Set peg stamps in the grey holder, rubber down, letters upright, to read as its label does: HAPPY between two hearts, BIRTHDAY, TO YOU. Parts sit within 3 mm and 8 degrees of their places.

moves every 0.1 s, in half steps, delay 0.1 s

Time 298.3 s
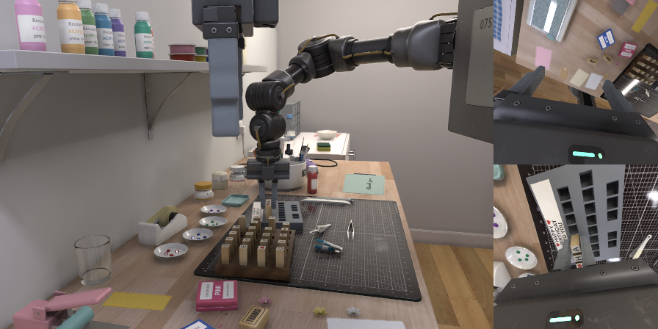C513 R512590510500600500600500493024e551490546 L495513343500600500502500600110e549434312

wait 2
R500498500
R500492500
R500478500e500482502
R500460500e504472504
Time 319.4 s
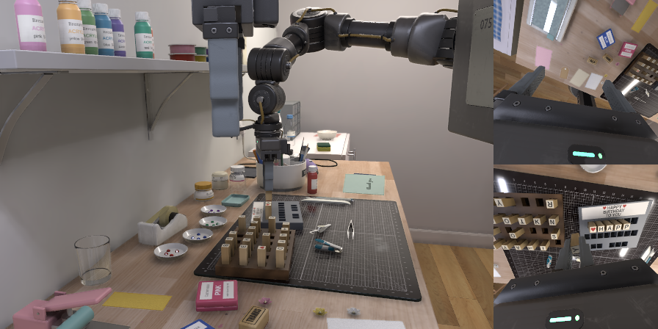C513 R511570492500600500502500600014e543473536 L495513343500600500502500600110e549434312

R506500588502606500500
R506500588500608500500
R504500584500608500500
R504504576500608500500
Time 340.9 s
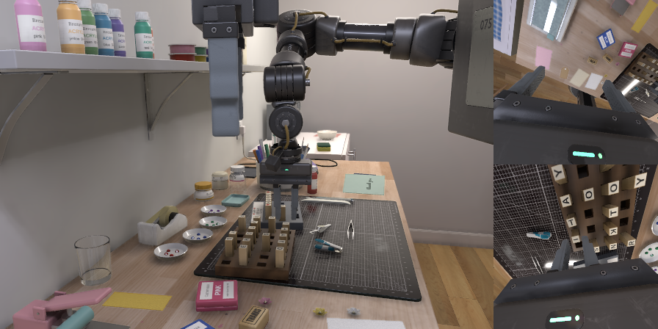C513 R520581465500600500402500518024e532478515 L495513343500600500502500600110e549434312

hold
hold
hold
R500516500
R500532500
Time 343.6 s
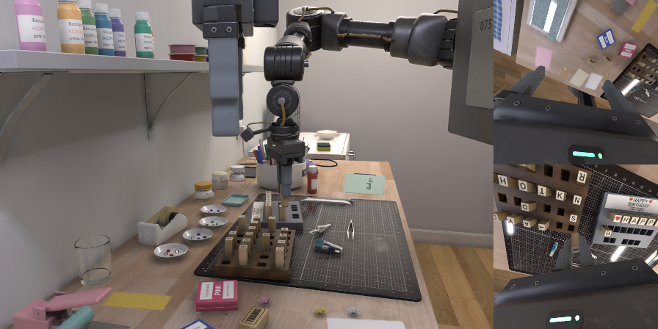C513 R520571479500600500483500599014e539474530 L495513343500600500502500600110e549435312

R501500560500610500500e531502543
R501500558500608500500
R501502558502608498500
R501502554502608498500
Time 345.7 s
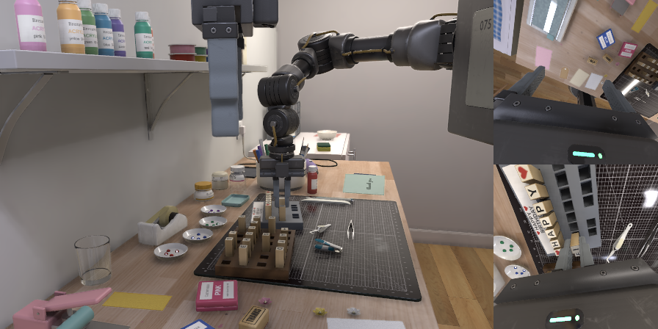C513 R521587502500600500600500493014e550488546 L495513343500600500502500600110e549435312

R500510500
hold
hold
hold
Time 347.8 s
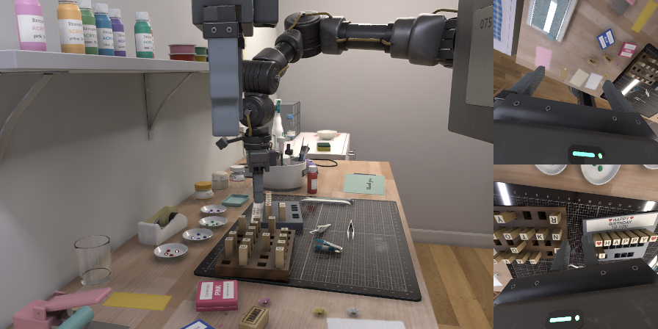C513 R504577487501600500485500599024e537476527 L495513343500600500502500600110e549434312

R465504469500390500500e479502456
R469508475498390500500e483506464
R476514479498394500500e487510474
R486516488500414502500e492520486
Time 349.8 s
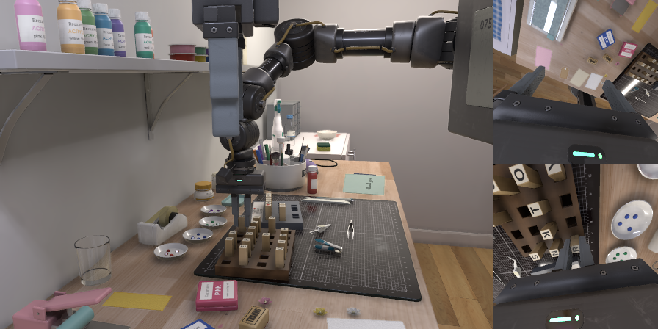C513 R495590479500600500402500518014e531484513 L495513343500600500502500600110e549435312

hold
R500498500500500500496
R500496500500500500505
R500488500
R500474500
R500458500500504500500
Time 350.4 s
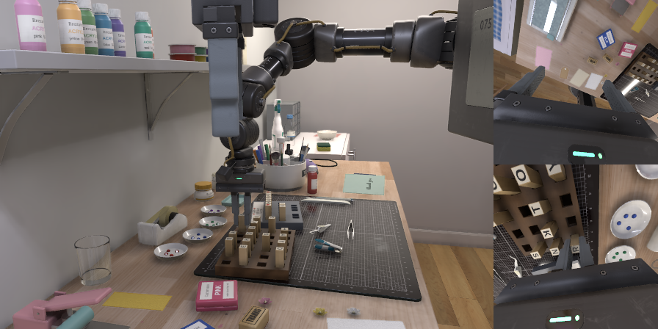C513 R495588479500600500402500518014e531483514 L495513343500600500502500600110e549435312

R502446500500520500500
R504442502500542500500
R510444512500570500500
R518450522500592500500
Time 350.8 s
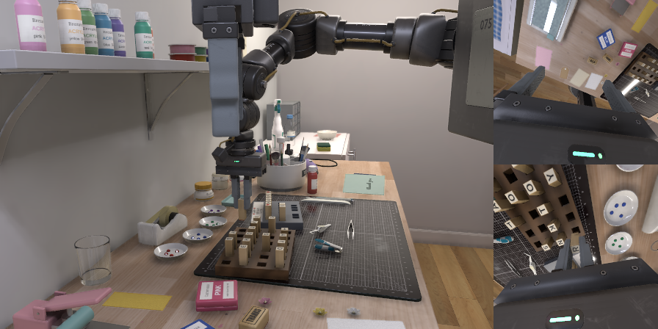C513 R495577479500600500407500538014e532477516 L495513343500600500502500600110e549435312

R529462531500604500500
R535478539500608498500e527498553
R539490543500610498500e529502553
R541496543500608500500
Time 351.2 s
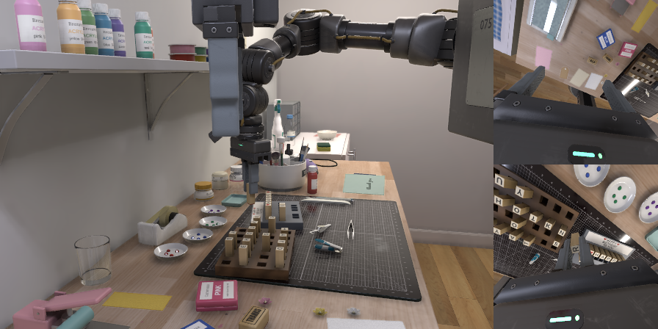C513 R501571486500600500456500590014e537475526 L495513343500600500502500600110e549434312

R543500543500608500500
R541500545500610498500
R541500545500608498500
R541500543500608498500e537502547
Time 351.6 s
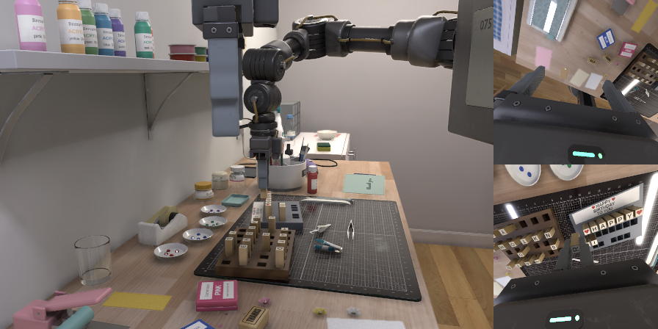C513 R509570495500600500531500595014e544478537 L495513343500600500502500600110e549435312

R541502543500608500500e537490541
R539502541500610500500e535492535
R535506537500608498500e533506535
R529510531500604498500e529514531
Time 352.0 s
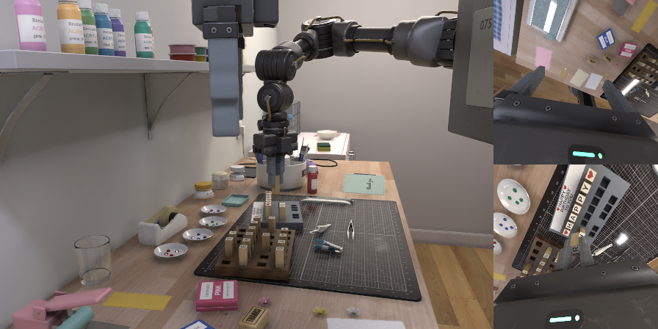C513 R518571504500600500588500548014e552477546 L495513343500600500502500600110e549435312

R518512522500586498500e518512520
R510514512500562500500
R504510502502534500500
hold
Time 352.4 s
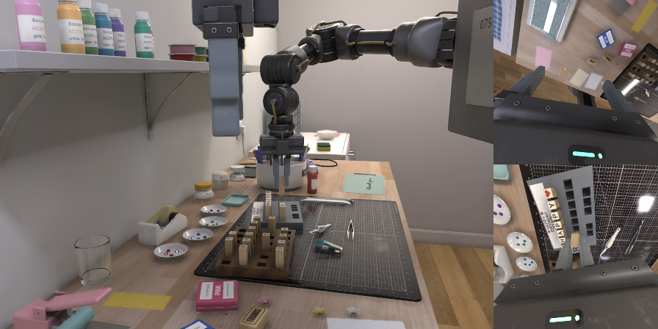C513 R521574508500600500600500496014e556480551 L495513343500600500502500600110e549434312

hold
hold
hold
R500512498
R500528494
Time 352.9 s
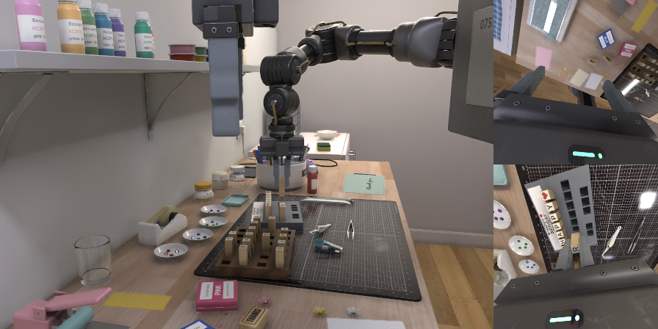C513 R521574507500600501600500493014e555480551 L495513343500600500502500600110e549434312

R500546496
R500556498
R500554500
R500546500
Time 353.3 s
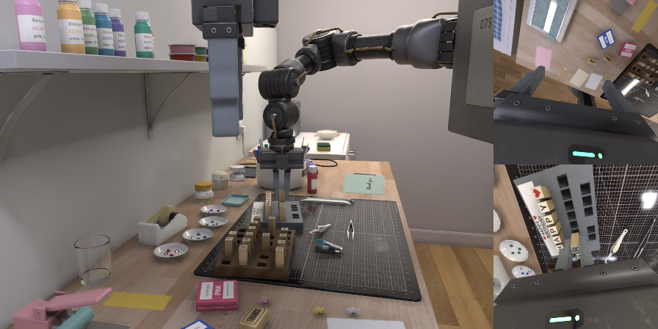C513 R521583507500600501600500493014e554486549 L495513343500600500502500600110e549434312

R500532500
R500522500498500500510
R500510500
hold
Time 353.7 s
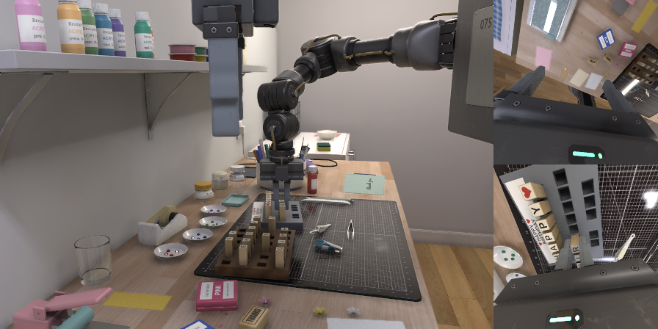C513 R521590507500600500600500493021e553490548 L495513343500600500502500600110e549434312

hold
hold
R500490500
R500478498
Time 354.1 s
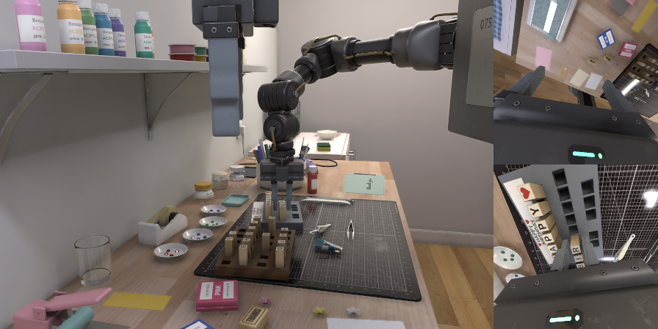C513 R521590507500600500600500493024e553491549 L495513343500600500502500600110e549434312

R500452488
R499432472502498500500e490456492
R497442436500482500500e467460465
R494468402500460500500e445478437
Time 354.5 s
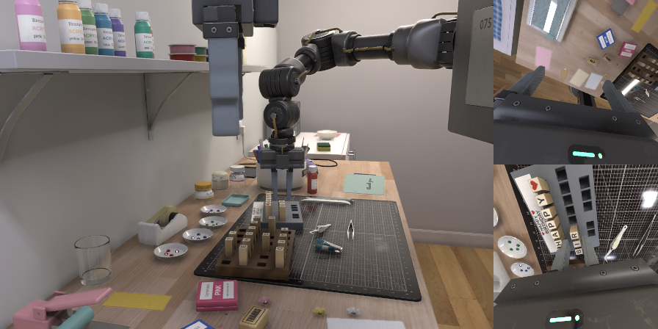C513 R521580503500600500600500495024e553486548 L495513344500600500502500600110e549434312

R494490384500430500500e434490419
R493498378500408500500e432494407
R493500382500398500500e438492403
R494500388500396500500e444490397
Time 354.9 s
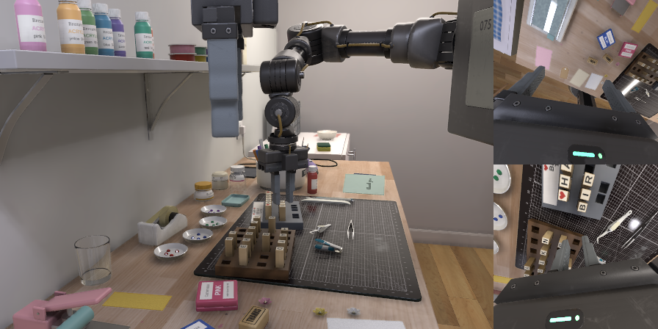C513 R519577480500600500589500545024e541482533 L495513343500600500502500600110e549435312

R496504400500396500500
R496506414500400500500
R499516442498418500500
R499520464498440500500
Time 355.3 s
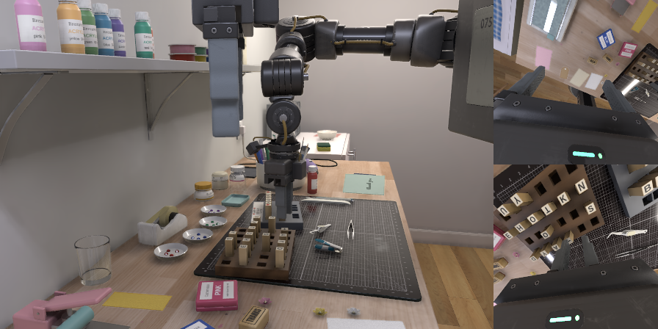C513 R518578460500600501538499593024e531481514 L495513343500600500502500600110e549434312

R500516486498468500500
R500508496
hold
hold
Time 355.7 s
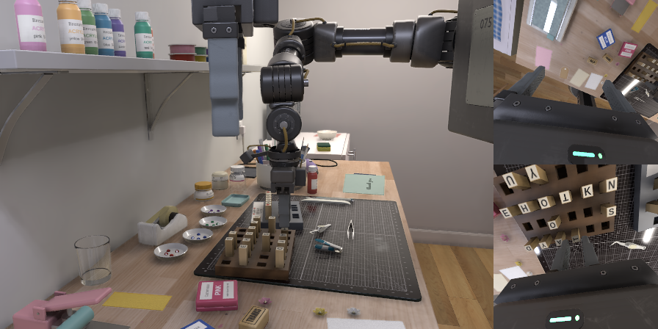C513 R518581457501600500518500598024e529483509 L495513343500600500502500600110e549434312

R500500500
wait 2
R500516500
R500532500
R500542502
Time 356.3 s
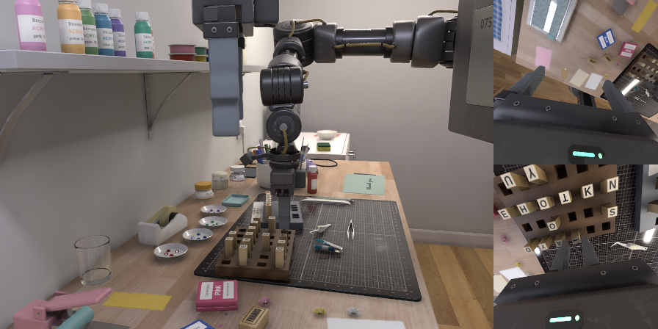C513 R518583457501600500518500598024e529484509 L495513343500600500502500600110e549434312

R500538500
R500524500500500502500
R500510500500500502486
hold
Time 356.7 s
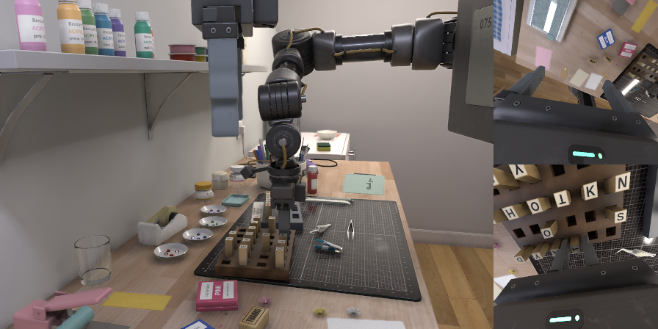C513 R518590457500600500518500598024e529489508 L495513343500600500502500600110e549434312

hold
hold
R500498500
R500490500500500500496
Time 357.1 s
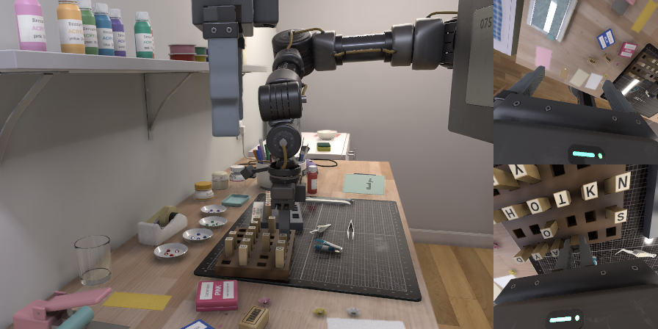C513 R518590457500600500518500598014e529489509 L495513343500600500502500600110e549434312

R500478500500500500505
R500448500e502458504
R500422508500502500500e506436510
R503416536500514500500
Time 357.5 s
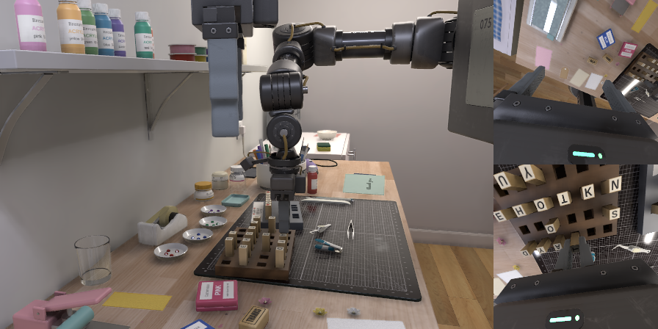C513 R518583457500600500518500598014e529485509 L495513343500600500502500600110e549434312

R505430568500532498500
R506460596500556498500
R506484612500572498500
R507498618500582500500
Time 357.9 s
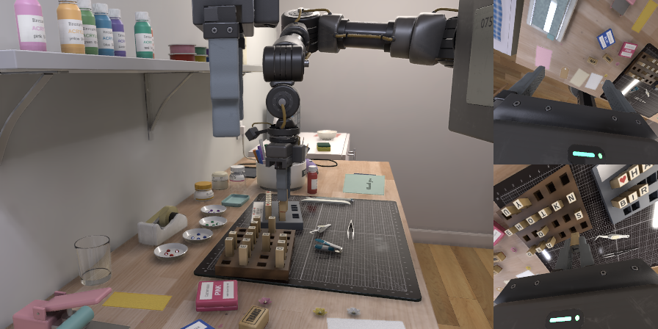C513 R519571472500600500545500589014e535475522 L495513343500600500502500600110e549434312

R507500618502584500500
R506500614502582500500e562502581
R506500610502582500500
R506502600500584500500
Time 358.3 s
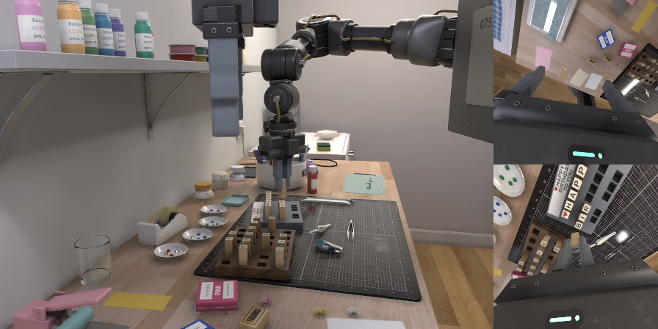C513 R520571496500600500587500549014e547477541 L495513343500600500502500600110e549434312

R506506584500580500500
R503512560500564500500
R501516536502546500500
R500514516502526500500
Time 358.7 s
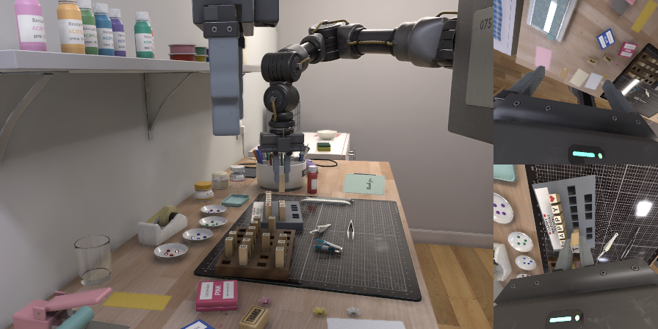C513 R521572511500600500600500501014e558479553 L495513344500600500502500600110e549434312

R500508504
hold
hold
hold
R500512498
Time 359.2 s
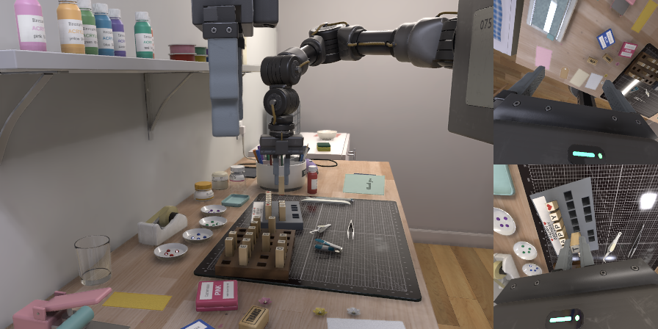C513 R521574512500600501600500493014e558481553 L495513343500600500502500600110e549434312

R500526494
R500546494e490522494
R500556496e488522492
R502556500e490524492
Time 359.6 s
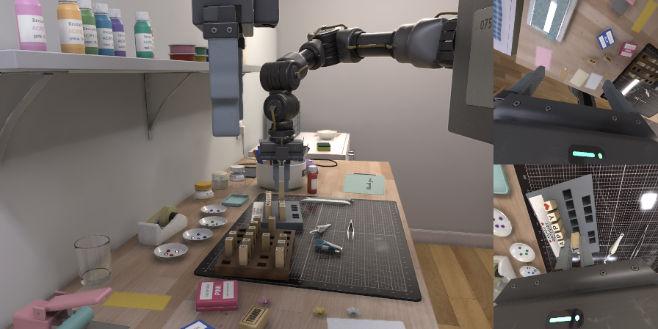C513 R521579511500600501600500493014e557483552 L495513343500600500502500600110e549435312

R502544500e492526496
R500532500
R500520500500500500510
R500510500
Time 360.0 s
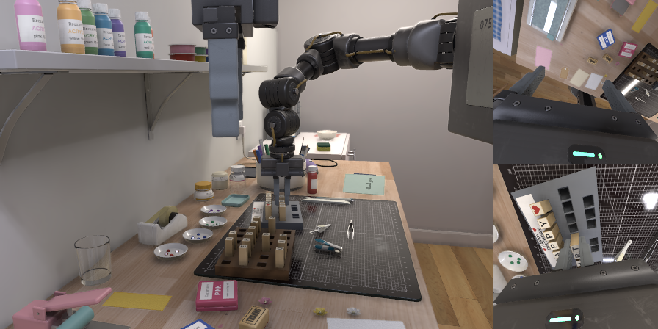C513 R521589511500600501600500493014e556488551 L495513343500600500502500600110e549435312

hold
hold
hold
R500492500
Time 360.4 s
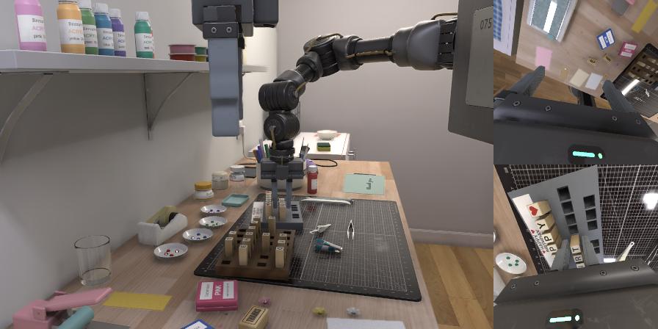C513 R521590511500600500600500493024e555489551 L495513343500600500502500600110e549434312

R500482500
R500460498
R498442490500496500500
R487444466500480500500
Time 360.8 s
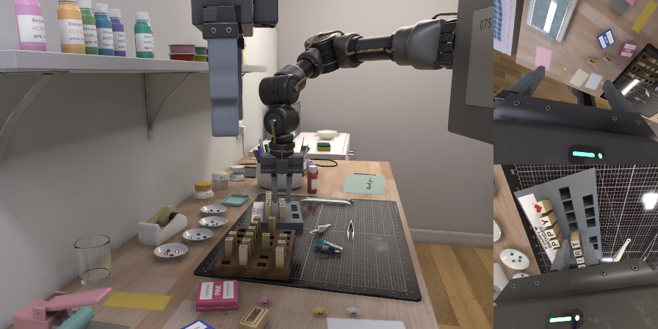C513 R521584511500600500600500493024e556487551 L495513343500600500502500600110e549434312

R479460438500460500500
R472478421500430498500e445478441
R470492415500406500500e440482429
R470500415500396500500e442486427
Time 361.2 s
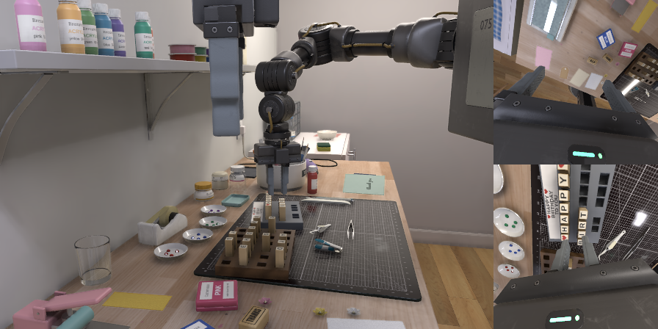C513 R517577499500600500596500529024e550482545 L495513343500600500502500600110e549435312

R470500415500392500500e446488427
R470500415500392500500e450490425
R470500415498392500500e456490423
R470500415500392500500e458488415
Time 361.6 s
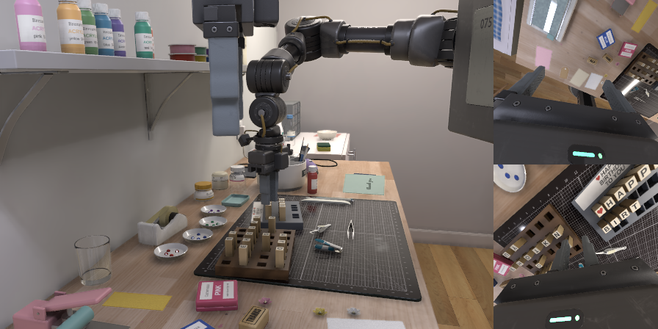C513 R511577481500600500549500587024e538479529 L495513343500600500502500600110e549434312

R470498413500392502500e462484411
R470498413500392502500
R470500415498392500500
R470500417498392500500
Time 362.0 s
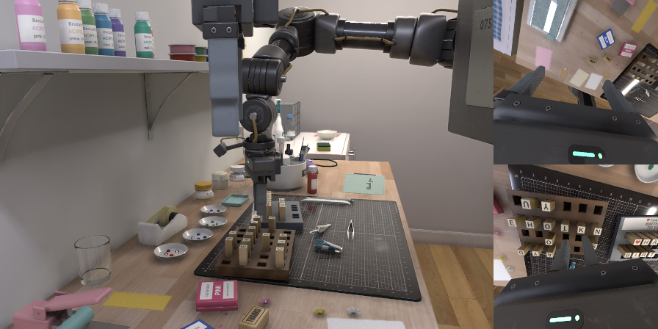C513 R504577463500600501476499597024e530476511 L495513343500600500502500600110e549434312

R470502421498392500500
R474504429500390502500
R479508438500394502500
R487514458500414500500
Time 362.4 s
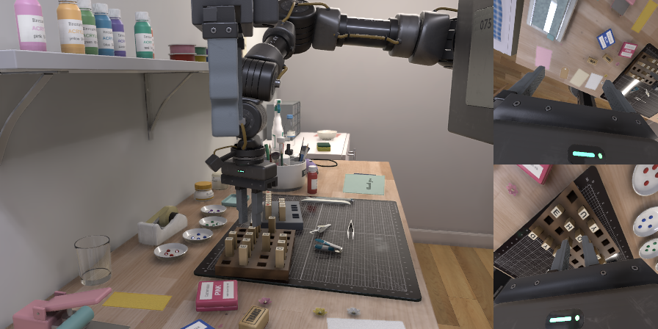C513 R499578448500600500415500553024e526475494 L495513343500600500502500600110e549434312

R494518478500440500500e495516474
R498516494498468500500
R498508500
hold
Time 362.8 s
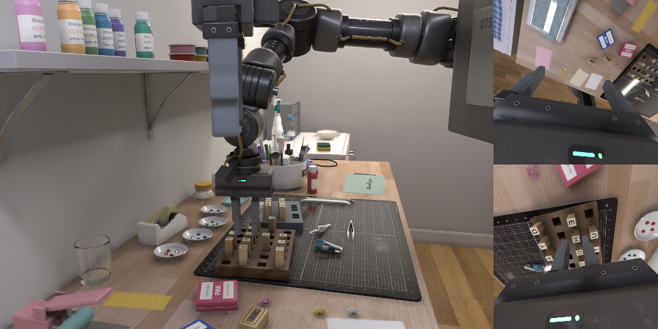C513 R497581444500600500402500518024e525476486 L495513343500600500502500600110e549434312

hold
hold
R500518500
R500534502
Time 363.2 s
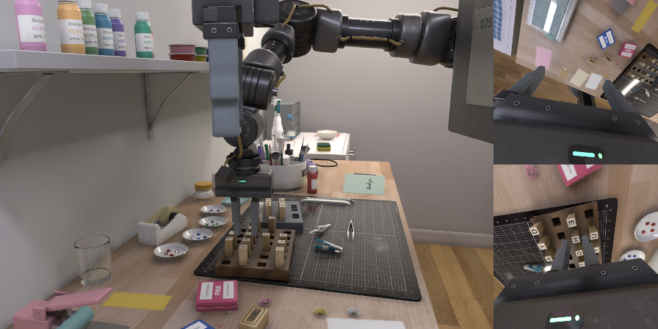C513 R497581443500600500402500518024e525477487 L495513343500600500502500600110e549434312

R500542502
R500536500
R500524500
R500510500500500502486
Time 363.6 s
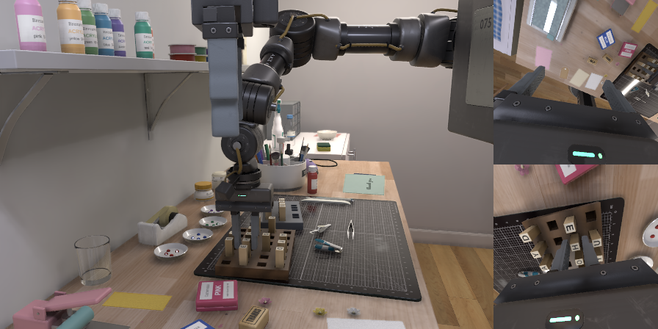C513 R497589444501600500402501519024e525482486 L495513343500600500502500600110e549434312

hold
R502500500
hold
hold
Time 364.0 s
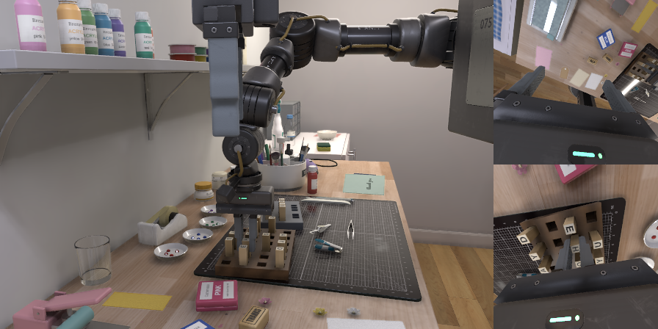C513 R497590444500600500402500519014e525483486 L495513343500600500502500600110e549434312

hold
R500498500500500500496
R500492500500500500505
R500480500
R500454500
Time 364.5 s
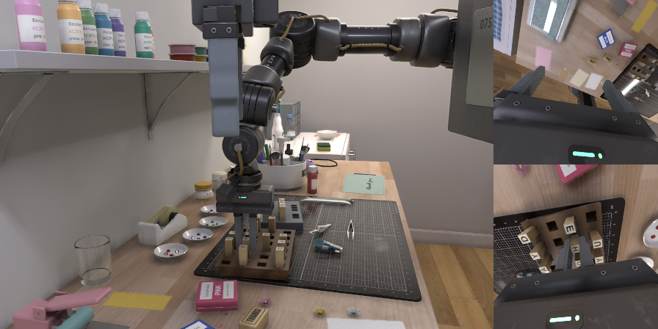C513 R497589444500600500402500519014e525483486 L495513343500600500502500600110e549434312

R502432504500502500500
R508420522500518500500
R515424546500540498500
R524450572500570498500
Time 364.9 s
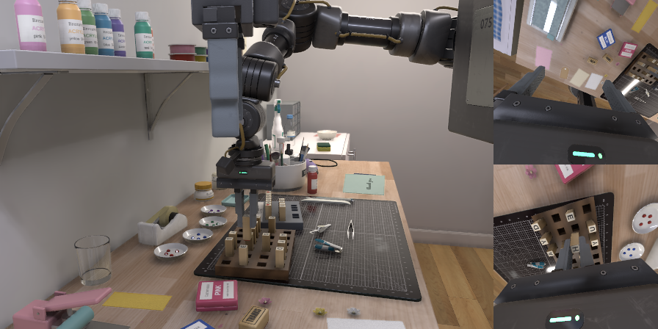C513 R498575446499600500404499527014e526474490 L495513343500600500502500600110e549434312

R528478589500594498500e520492592
R532496597500606498500e524506598
R532500597500608498500e530510599
R534500597502608500500e534516595
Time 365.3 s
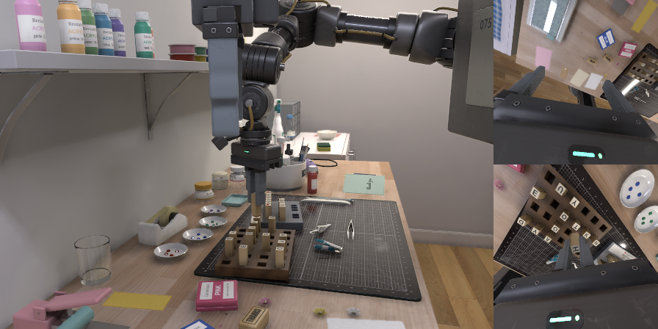C513 R504571464500600499440500580014e530471508 L495513343500600500502500600110e549434312

R532500597502608500500e540512593
R532500597500608500500e546510591
R532500597500608498500
R532500597500610498500
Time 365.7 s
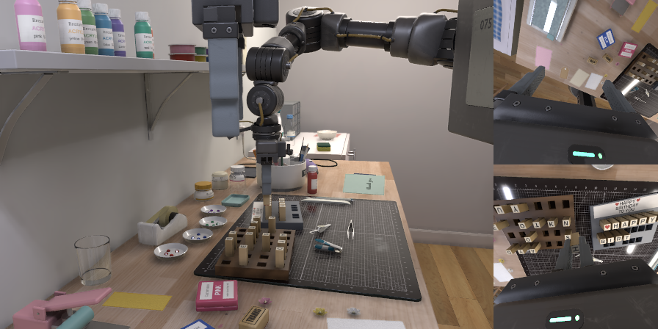C513 R511571484500600500511500599014e538473528 L495513343500600500502500600110e549435312

R532500595500608498500
R532500595502608500500
R532500591502608500500e561508567
R528502581500608500500e559506559
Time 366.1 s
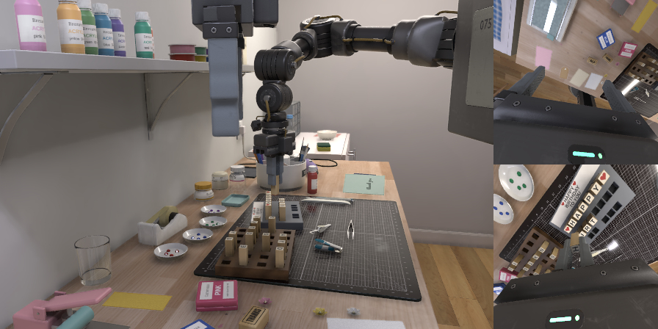C513 R517571504500600500577500563014e550477545 L495513343500600500502500600110e549435312

R523506568500604500500e549510545
R515512548500584498500
R509516530500560498500
R504512514502532500500
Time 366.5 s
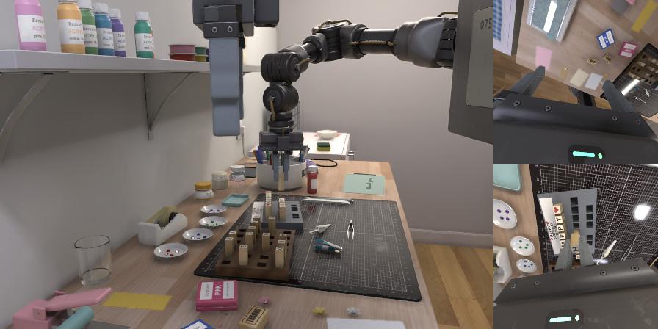C513 R521572516500600500600500503014e561479555 L495513343500600500502500600110e549435312

R502508504
R500502498500502500500
hold
hold
hold
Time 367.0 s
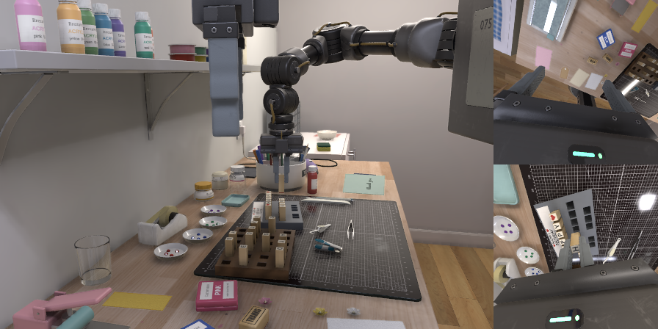C513 R522574517500600500600500493014e561480556 L495513343500600500502500600110e549435312

R500512496
R500526494
R502544494
R500556498
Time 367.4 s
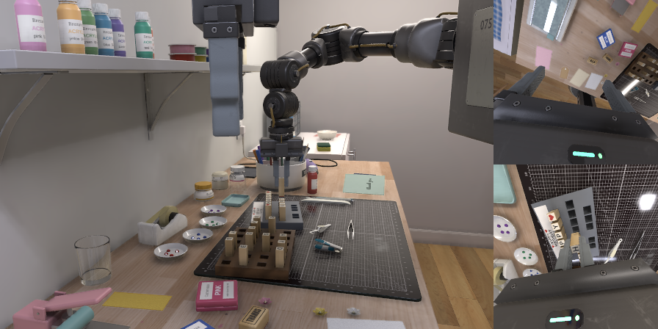C513 R522577516500600500600500493014e561482555 L495513343500600500502500600110e549435312

R500556500
R500546500
R502532498
R502520500500500500510
